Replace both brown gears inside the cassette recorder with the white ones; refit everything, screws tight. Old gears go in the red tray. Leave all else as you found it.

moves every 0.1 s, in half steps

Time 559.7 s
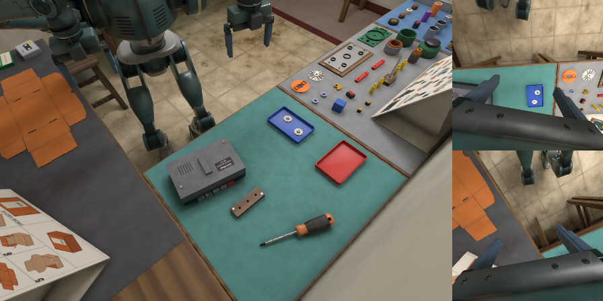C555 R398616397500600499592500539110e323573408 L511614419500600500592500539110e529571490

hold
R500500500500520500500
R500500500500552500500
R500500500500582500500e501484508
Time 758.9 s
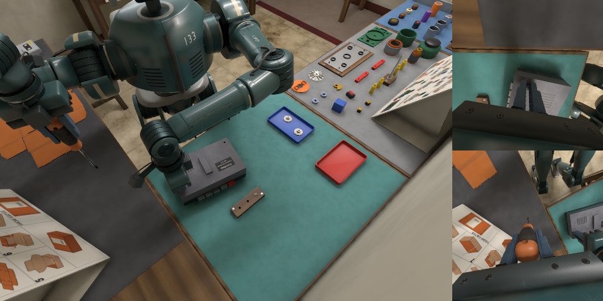C555 R404606335498600502592501539031e339586348 L461651324500600501454499589008e522593367

L500490500
hold
hold
hold
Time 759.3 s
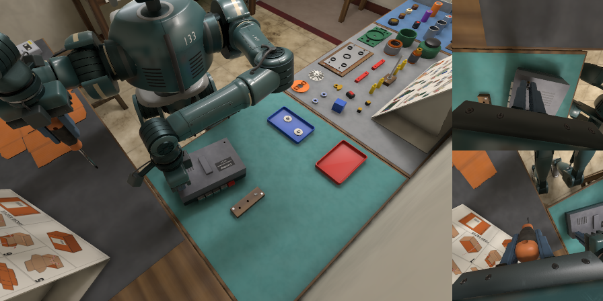C555 R404606335498600502592501539031e339586348 L461650324500600501454499589008e522592368

R500500500500538500500 L500488500
R500500500500578500500e495494508 L504476499
R500498500500602500500 L518474495
R500498500500610500500 L537482490
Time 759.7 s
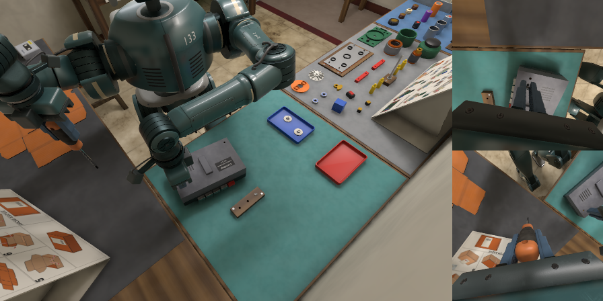C555 R404606335500600502599501485031e338585349 L463646324499600501454499589008e523590368

R502500499500616500500e495496508 L565492479
R502500499500616500500 L586498473
R500500500500616500500 L600500470
R500500500501618502500e495492510 L602500470499500498500
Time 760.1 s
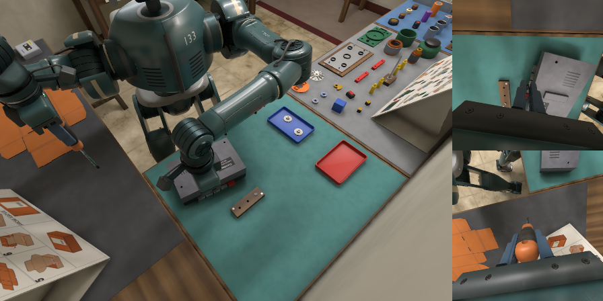C555 R404606335502600502555501417031e337584351 L482645318499600501454499589008e532591372

R500500500501616502500 L596502470
R500498500501618502500 L590506472
R500500500500618500500 L573518478
R499500498498618501500e497492510 L548534486
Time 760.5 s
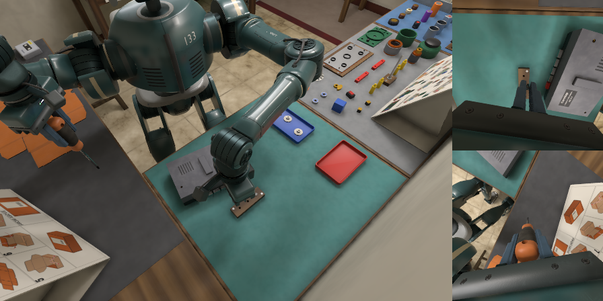C555 R404606335503600501475501403031e336583353 L499648314500600501454499589008e540593375

R500500500499618503500 L524554491
R500498500501616502500 L509564496
R500498500500618500500e498490507 L502560499
R499498498500610500500 L500542500
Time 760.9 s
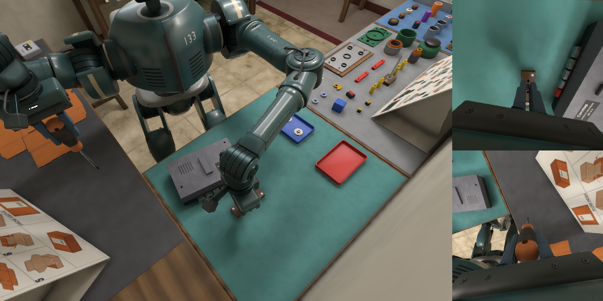C555 R404606334502600498412501453031e336581354 L501660313500600501454499589008e541599375

R500500500500570500500 L500522500
R500500500500528500500
R500500500
hold
hold
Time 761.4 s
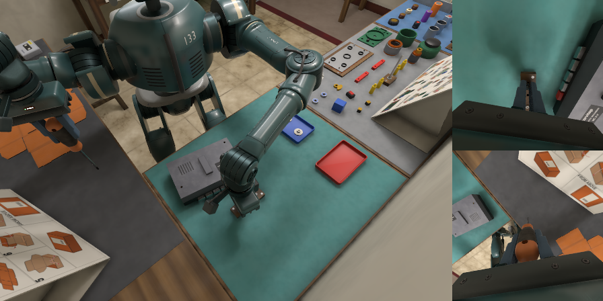C555 R404606334502600498404501473031e336581355 L501662313500600501454499589008e541600375

hold
L500504500
L500508500
L501514502
L500514500
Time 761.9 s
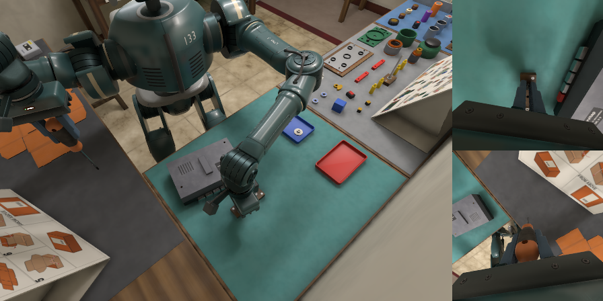C555 R404606334502600498404501473031e336581355 L501663313500600501454499589008e541601375

R500500500500502500500
hold
hold
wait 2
L503502501500500500510
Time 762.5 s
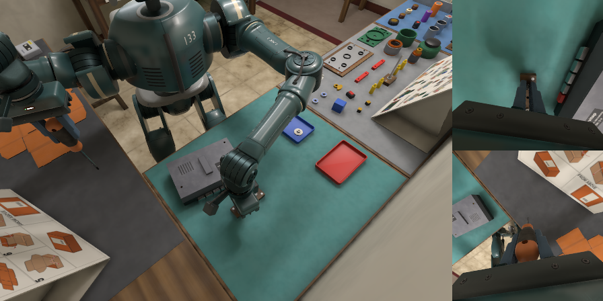C555 R404606334502600498403501474031e336581355 L501664313500600501454499589008e541601375

hold
hold
hold
hold
hold
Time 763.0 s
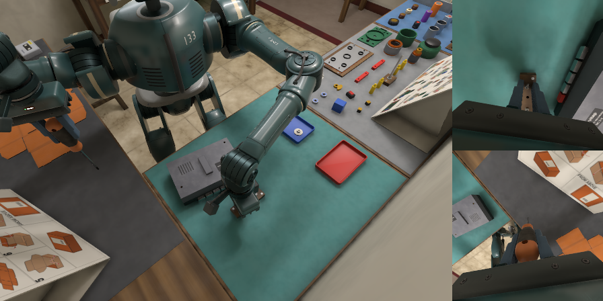C555 R404606334502600498403501474031e336581355 L501664313500600501454499589017e542601375

R500498500501546502500 L500476500
R500498500501590502500e501486508 L500448500
R500498500500606500500 L498426501
R498500501498594501500 L494426507500500500540
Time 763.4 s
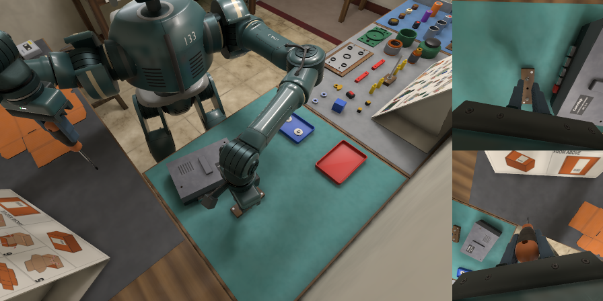C555 R404606334500600498405501531031e336579356 L501653313500600500454500589018e542597375

R499500498500560500500 L481442522500500500540
R500500500 L463468544500500500540
L446488566500500500540e511480511
L432496580500500500540e505478509
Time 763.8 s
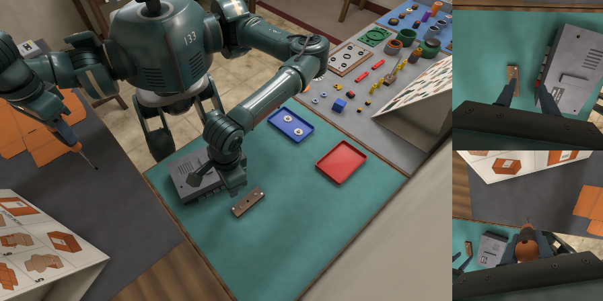C555 R404606334500600498412501547031e336579356 L492647323500600500454500589050e543592377

L429500587502500499533
L432500584
L443500569
L460500547
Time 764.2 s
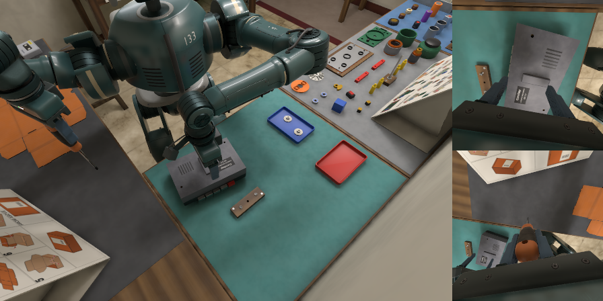C555 R404606334500600498412501547031e336579356 L479646339501600501454500589078e542589378

L479500523
hold
hold
hold
L500514500
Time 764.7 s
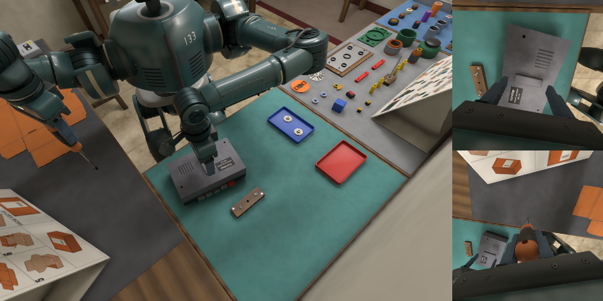C555 R404606334500600498412501547031e336579356 L477646341500600501454499589078e542588377

L498528501499502503500
L498530501
L501524502
hold
